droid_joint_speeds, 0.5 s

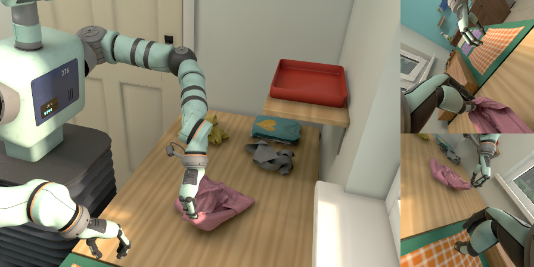R joints 38 94 -52 135 62 -44 53, 394 -273 113, 0 0 -100, 87 49 0, 30, tips 13 18 104, 18 61 105, 3 61 105. L joints 94 25 -90 75 106 -38 -12, 533 -113 125, 18 -3 -98, -9 100 -4, 0, tips 12 -31 106, 18 -42 105, 3 -41 106. Torso joints 228. Base. Camera 719 -689 723, -24 82 -52, 95 30 2

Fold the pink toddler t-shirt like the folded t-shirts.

[0.00, 0.00, 0.00, 0.00, 0.00, 0.00, 0.00, 0.63, 0.000, 0.000, 0.000, 0.000, 0.000, 0.000, 0.000, 0.000, 0.000, -0.14, -0.35, -0.10, -0.42, -0.06, 0.10, -0.15, 1.00, 0.000, 0.000, 0.000, 0.000, 0.000, 0.000, 0.000, 0.000, 0.000, 0.001, 0.000, 0.000, 0.000]
